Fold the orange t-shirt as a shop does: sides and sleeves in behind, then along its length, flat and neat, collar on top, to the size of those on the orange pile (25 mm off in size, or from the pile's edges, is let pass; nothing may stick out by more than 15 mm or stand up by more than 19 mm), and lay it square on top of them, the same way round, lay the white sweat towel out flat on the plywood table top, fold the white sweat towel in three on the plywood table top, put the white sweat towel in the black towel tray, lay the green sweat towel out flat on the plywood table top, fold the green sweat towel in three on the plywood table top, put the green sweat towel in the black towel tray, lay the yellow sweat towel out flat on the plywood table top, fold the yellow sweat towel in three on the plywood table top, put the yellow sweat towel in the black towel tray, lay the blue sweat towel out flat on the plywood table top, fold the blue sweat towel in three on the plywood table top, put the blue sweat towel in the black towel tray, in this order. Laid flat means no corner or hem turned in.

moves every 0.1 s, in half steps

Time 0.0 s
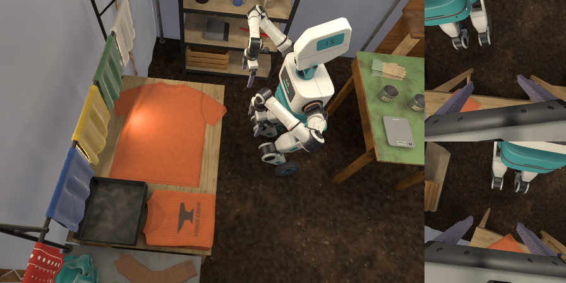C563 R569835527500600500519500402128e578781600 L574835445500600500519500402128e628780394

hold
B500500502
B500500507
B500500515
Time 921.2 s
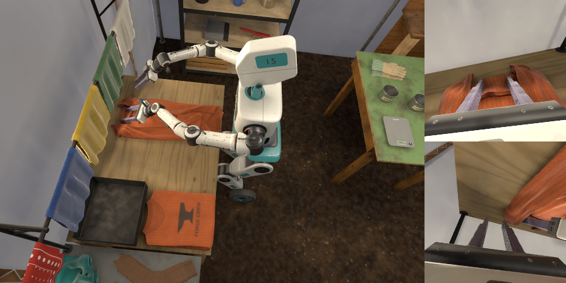C563 R401855520432572487519500402040e514815562 L385873476416553514516499599067e493818416

L483514496
L485514495497500499500
L488514496
L488514496
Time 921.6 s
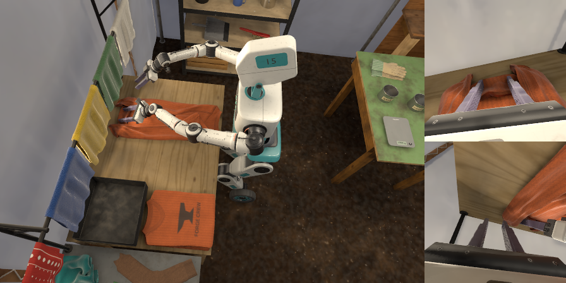C563 R401855520432572487519500402040e514815562 L382873476416553515518499598068e495818420

L490514496
L493514494497500497500
hold
hold
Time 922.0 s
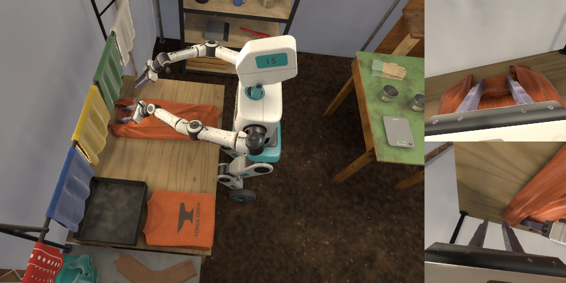C563 R401855520432572487519500402040e514815562 L380873476417553516518499598068e496819424

hold
R511502496500502496504
R526500490501502493508
R533498487503502490500
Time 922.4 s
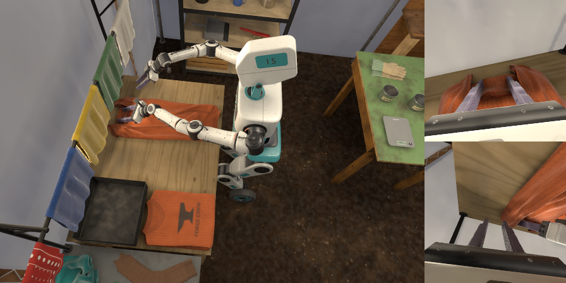C563 R404855519433574488518500402043e514815563 L380873476417553516518499598068e496819424

R536500488502504488510
R540500486501504487500
R543500483501504487506
R546500479501504487500
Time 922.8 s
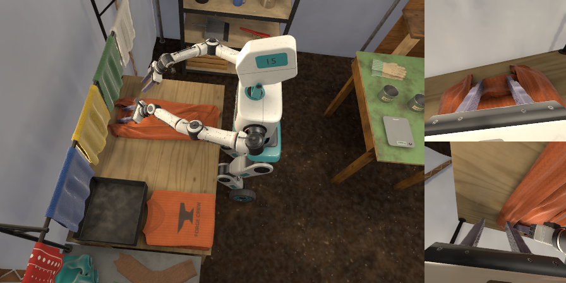C563 R413855516440579490515499401059e515813564 L380873476417553516518499598068e496819424

R547500479503504486506
R549500478502504484500
R552500475502504484506
R554502474502504484500e494486496
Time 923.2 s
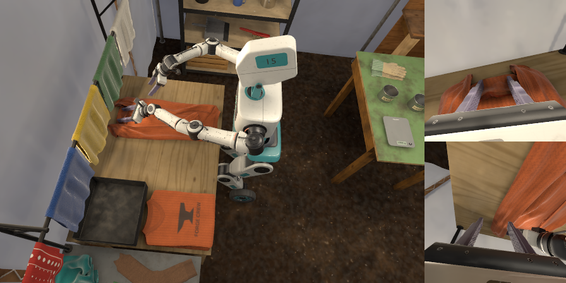C563 R424854511448585494512500401071e514812564 L380873476417553516518499598068e496819424

R554502474501504482505
R555502471501504482500
R558502468500504485506
R557504466500504485500
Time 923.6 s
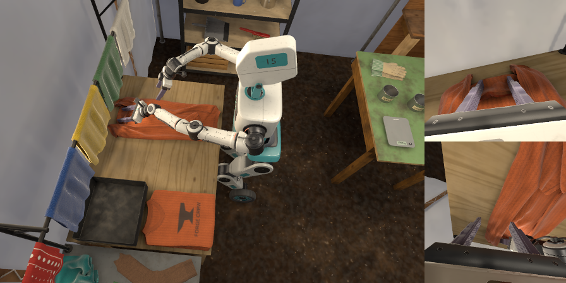C563 R437854504458591496509500400082e513810563 L380873476417553516518499598068e496819424

R559504463501504482505
R558504462501504482500
R558504462500506483506
R559504463500506483500
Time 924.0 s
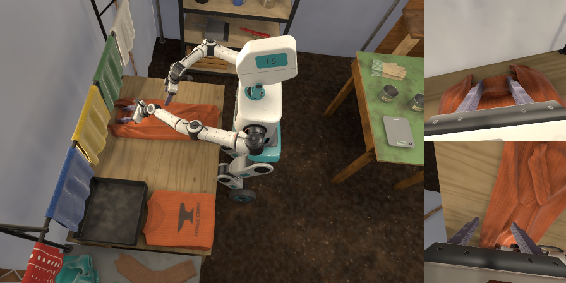C563 R450854496469595498505499400093e510810559 L380873476417553516518499598068e496819424

R560506461500504483506e488496481
R560506461500504485500e487494479
R558506462502504484505e487496477
R556506462500504483500e488486481
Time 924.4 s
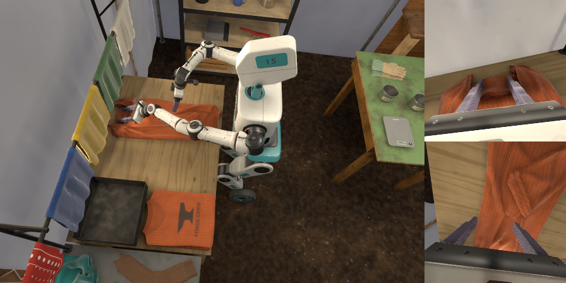C563 R464855488480598500501500400104e508809554 L380873476417553516518499598068e496819424

R557506464500504483505e489478483
R556506467500504485500e490470485
R554508468500502485503e490480480
R551508471500504485500e491492482
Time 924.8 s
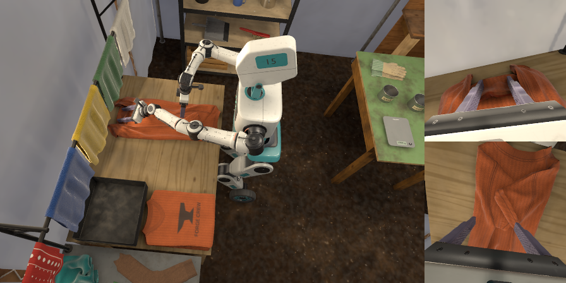C563 R476856480491600500498500400112e505804550 L380873476417553516518499598068e496819424

R552510473500504485500 Le501504504
R550512473498502486500e493500483
R546514475498502486505e495494487
R543518478498504486500e495498487
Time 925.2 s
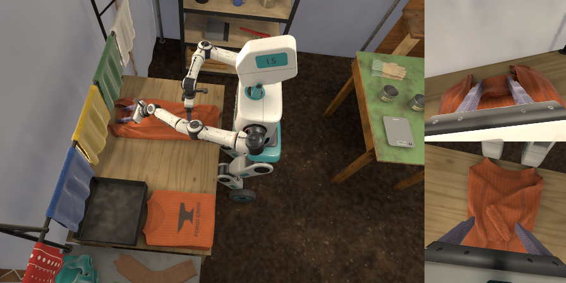C563 R487859475501600500496500400117e504803547 L380873476417553516518499598068e496819424

R541516479499504487500e496504489
R537518481497502488500
R536518481497502488503
R533516485500502489500
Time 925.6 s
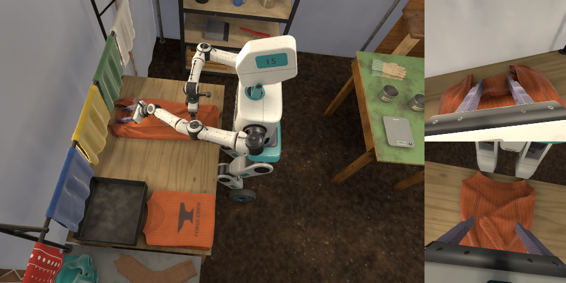C563 R496862470510599499493500400120e503805544 L380873476417553516518499598068e496819424

R527514487501502491500
R514508492
hold
R500500500
